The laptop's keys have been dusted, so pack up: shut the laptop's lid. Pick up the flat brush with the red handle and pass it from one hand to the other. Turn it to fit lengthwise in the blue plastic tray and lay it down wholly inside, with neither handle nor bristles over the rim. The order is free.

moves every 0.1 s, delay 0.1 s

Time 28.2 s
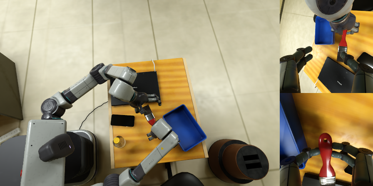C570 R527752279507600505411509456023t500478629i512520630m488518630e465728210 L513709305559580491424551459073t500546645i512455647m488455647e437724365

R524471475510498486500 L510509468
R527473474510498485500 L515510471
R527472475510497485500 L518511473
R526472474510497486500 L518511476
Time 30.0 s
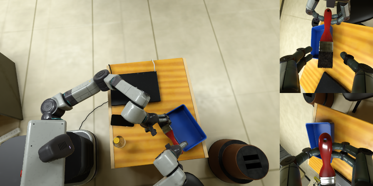C570 R548731262541586530424551459023t500478629i512519630m488518630e468731186 L525717286559580489424550458073t500546645i512455647m488455647e444723354

L502503498500500499500
L506508498
L511514497
L514517496501501499500
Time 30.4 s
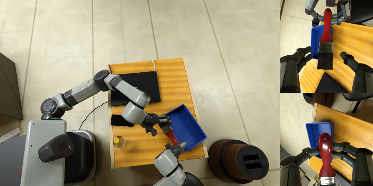C570 R548731262541586530424551459023t500478629i512519630m488518630e468731186 L527719286560580489425551458073t500546645i512455647m488455647e445725353

L513517496
L510512498
L506507499
L503504499
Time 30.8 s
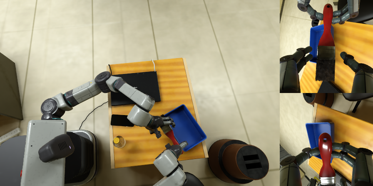C570 R548731262541586530424551459023t500478629i512519630m488518630e468731186 L532726284560579490425552460073t500546645i512455647m488455647e446728353

hold
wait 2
Lt500499500i500502500m500502500
Lt500497500i500505500m500505500
hold
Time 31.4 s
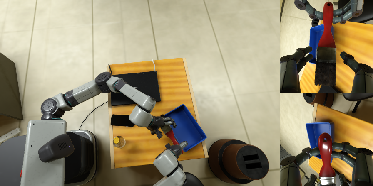C570 R548731262541586530424551459023t500478629i512519630m488518630e468731186 L533727284560579490425552459073t500546645i512456647m488456647e446728352

Lt500495500i500505500m500505500
Lt500495500i500505500m500505500
Lt500495500i500505500m500505500
Lt500495500i500505500m500505500
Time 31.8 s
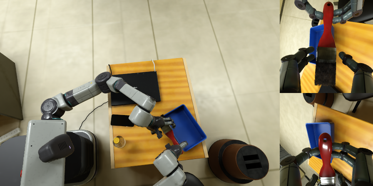C570 R548731262541586530424551459023t500478629i512519630m488518630e468731186 L533727284560579490425552459061t500540645i512462647m488462647e446728352

Lt500495500i500505500m500505500
Lt500495500i500505500m500505500
Lt500495500i500505500m500505500
Lt500495500i500505500m500505500
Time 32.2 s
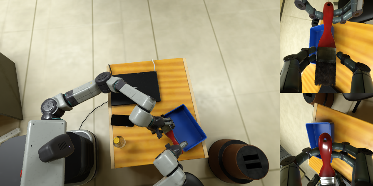C570 R548731262541586530424551459023t500478629i512519630m488518630e468731186 L533727284560579490425552459050t500535645i512467647m488467647e446728352

Lt500500501i500501500m500506500
Lt500492498i500507498m500507498
Lt500482495i500513496m500513496
Lt500474492i500519495m500518495
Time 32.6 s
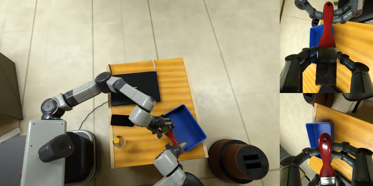C570 R548731262541586530425551459023t500478629i512519630m488518630e468731186 L533727284560579490425552459047t500534646i512469647m488470647e446728352

hold
Lt500475492i500519495m500518495
hold
Lm500519495
Rt500510496i500491497m500491496
Rt500503499i500497499m500497499
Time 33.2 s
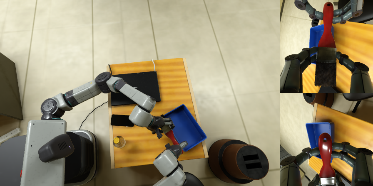C570 R548731262541586530425551459023t500478629i512519630m488518630e468731186 L533727284560579490425552459045t500532645i512470646m488470646e446728352

Rt500499500i500501500m500501500
Rt500499500m500501500
Rt500498500i500502500m500502500
Rt500498499i500502499m500502499
Rt500494501i500505500m500507500
Rt500492501i500508500m500510500
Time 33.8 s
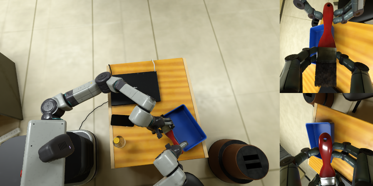C570 R548731262541586530424551459031t500474629i512523630m488521630e468731186 L533727284560579490425552459044t500532645i512470646m488471646e446728352

Rt500495501
Lt500479493i500525494m500505499
R498498499 Li500528492m500497501
R497493495t500500499
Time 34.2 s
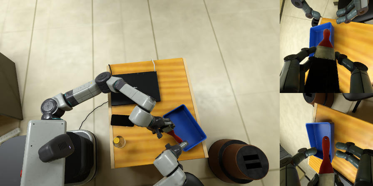C570 R548731262541586530424551459044t500469630i512529630m488530631e468731186 L533727284560579490425552459035t500528644i512467647m488483643e446728352

R495486490
R492478480 Lm500501500
R490475470 L499499500
R490476460 L504502502499500502500
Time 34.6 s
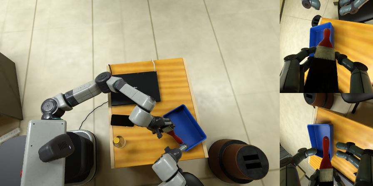C570 R545724254542586530425551459044t500469629i512530630m488530631e468728181 L533727284560579490425552459036t500528644i512467647m488481644e446728352

R490481456e498502477 L510507505497500504500
R491485455 L518514509494500508500
R492488458 L525519513493499510500
R493490466 L530523515492499512500
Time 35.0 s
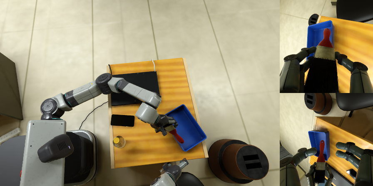C570 R541718236542586531425551459044t500469629i512530630m488530631e466729169 L540733288551584484420540456036t500528644i512467647m488481644e447730350

R495492478 L531523516491500512500
R496495489 L530523517491500512500
L528522516492499511500
L520516511494499508500
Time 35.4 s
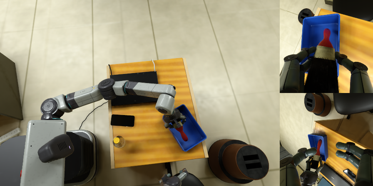C570 R540716230541586531425551459044t500469629i512530630m488530631e465730165 L553744294535590474415520452036t500528644i512467647m488481644e451729339

R499498500 L513511508496500505500m500500501
L505503504498500502500
hold
hold
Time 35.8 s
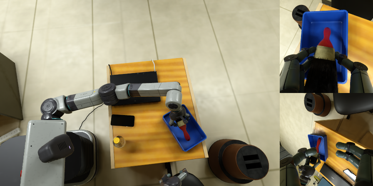C570 R540716230541586530424551459044t500469629i512530630m488530631e465729165 L557747296530590470414513451037t500528644i512467647m488480645e452726333

hold
hold
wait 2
L496499501
hold
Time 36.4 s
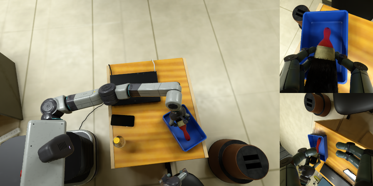C570 R540716230541586530424551459044t500469629i512530630m488530631e465729165 L557747296531590471414513451037t500528644i512467647m488480645e452726334

hold
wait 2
L497501501498500499500
L497504503495501497500
L497509507491501495500
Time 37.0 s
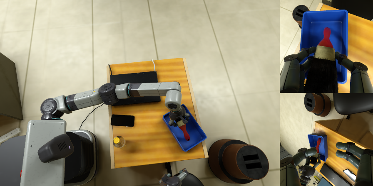C570 R540716230541586531424551459044t500469629i512530630m488530631e465729165 L557748296532590469414513451037t500528644i512467647m488480645e452729337

L497511507489501494500
L499513505488502494500
L503513501488502494500
L506513498488502494500
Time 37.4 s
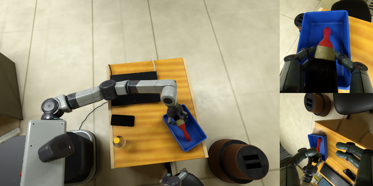C570 R540716230541586530424551459044t500469629i512530630m488530631e465729165 L557753298538581455414513451037t500528644i512467647m488480645e449741346

L506512497489501494500
L505509497491501495500
L503507498494501497500
hold
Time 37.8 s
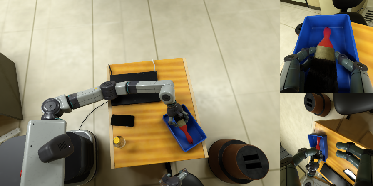C570 R540716230541586530424551459044t500469629i512530630m488530631e465729165 L560757297542571443414512450037t500528644i512467647m488480645e448748347

L498503499499500500500
L498501499
hold
Lt500481494i500528491m500490500
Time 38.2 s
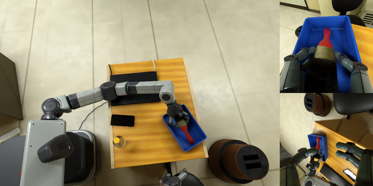C570 R540716230541586530424551459044t500469629i512530630m488530631e465729165 L561758296543569442414511450037t500528644i512467647m488480645e448749347

Lm500488501
Lm500487501
Lm500487500
Lm500488499
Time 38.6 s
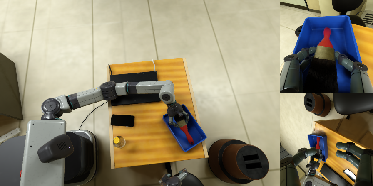C570 R540716230541586531424551459044t500469629i512530630m488530631e465729165 L560758296543570442414511450043t500527644i512467647m488468646e448749347

Lm500490499
hold
hold
hold
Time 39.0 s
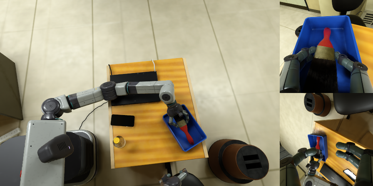C570 R540716230541586531424551459044t500469629i512530630m488530631e465729165 L560758296543570442414511450048t500527644i512467647m488457645e448749347

hold
L498504501502499501500
L498507501505497503500
L498509502507496505500
L498508502507496506500
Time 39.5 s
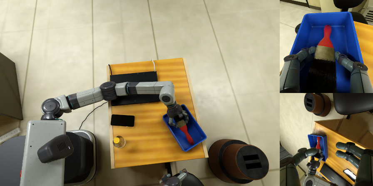C570 R540716230541586531424551459044t500469629i512530630m488530631e465729165 L560761297542574448415511448048t500527644i512467647m488457645e448748347

L498507502507495505500
L497506501507495505500
L497506500507496504500
L497505499506497504500
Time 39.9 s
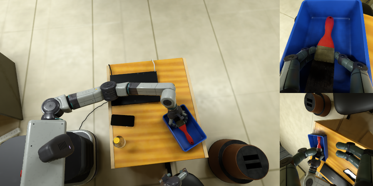C570 R540716230541586530424551459044t500469629i512530630m488530631e465729165 L560764298539582458418511444048t500527644i512467647m488457645e449745345

L497505500505497504500
L498503500504498503500
L498502500
L498502500502499501500
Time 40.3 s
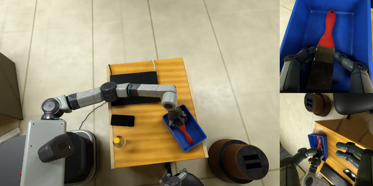C570 R540716230541586530424551459044t500469629i512530630m488530631e465729165 L560766298537585463419510442048t500527644i512467646m488457645e450743343

L498502500
hold
hold
Lt500491498i500515497
Lt500501500i500501500
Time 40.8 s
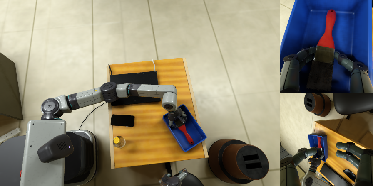C570 R540716230541586530424551459044t500469629i512530630m488530631e465729165 L559766298537586464419510442048t500527644i512466647m488457645e450742343

Li500499500m500499500
Lt500502500i500499500m500498500
Lt500503500m500497500
Lt500504501i500499500m500496500
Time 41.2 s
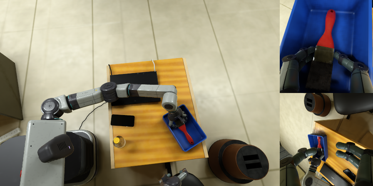C570 R540716230541586530424551459044t500469629i512530630m488530631e465729165 L560766298537586465420510442051t500528644i512463647m488456645e450742342

Lt500515502i500495500m500494501
Lt500518502m500497501
Lt500520502m500500501
Lt500518501i500499500m500504501
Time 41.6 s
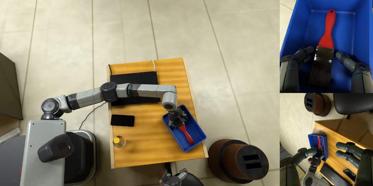C570 R540716230541586530424551459044t500469629i512530630m488530631e465729165 L560766298537586465420510441064t500536645i512459647m488451646e450742343

Lt500515500m500505500
Lt500512500i500501500m500505500
L498502499m500505500
L498499499
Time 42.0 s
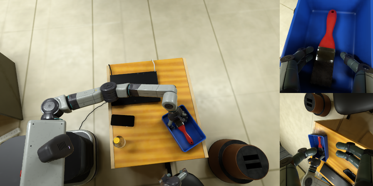C570 R540716230541586530424551459044t500469629i512530630m488530631e465729165 L559766298536586464420510441072t500547645i512459647m488456646e450742342

L499490499t500504500
L498477499t500501500
L496462499t500495501
L491453500t500492500
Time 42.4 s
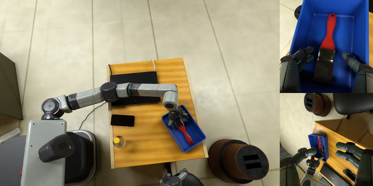C570 R540716230541586530424551459044t500469629i512530630m488530631e465729165 L559758298537586465419510442074t500550645i512459647m488459647e451737341

L483452500t500492500e500485499
L471458502e496495512
L463464504
L459464504
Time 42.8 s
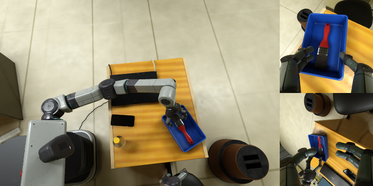C570 R540716230541586530424551459044t500469629i512530630m488530631e466729165 L549741299537586465420511442067t500543645i512459647m488459647e449734347

L461469503
L471478502
L484487501
L493494500
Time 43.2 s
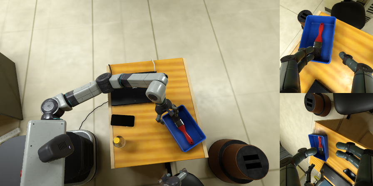C570 R540716230541586530424551459044t500469629i512530630m488530631e466729165 L537731300537586465420511442066t500542645i512459647m488459647e445733354

hold
hold
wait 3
L499499499
L500499499
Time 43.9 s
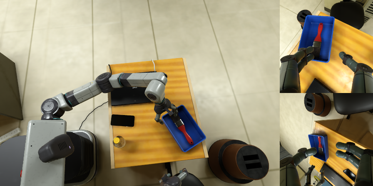C570 R540716230541586530424551459044t500469629i512530630m488530631e466729165 L537731300537586465419511442066t500542645i512459647m488459647e445733354

hold
hold
hold
hold
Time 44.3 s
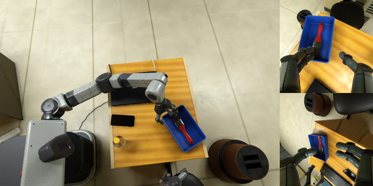C570 R540716230541586530424551459044t500469629i512530630m488530631e466729165 L537731299537586465419511442066t500542645i512459647m488459647e445733354

hold
hold
hold
hold
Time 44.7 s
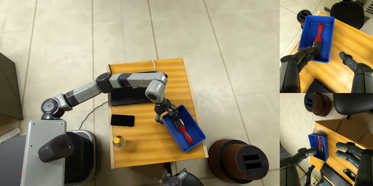C570 R540716230541586530424551459044t500469629i512530630m488530631e466729165 L537731299537586465419511442066t500542645i512459647m488459647e445733354

hold
hold
hold
hold
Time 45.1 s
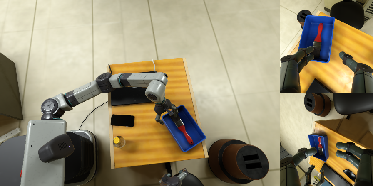C570 R540716230541586530424551459044t500469629i512530630m488530631e466729165 L537731299537586465419511442066t500542645i512459647m488459647e445733354

done
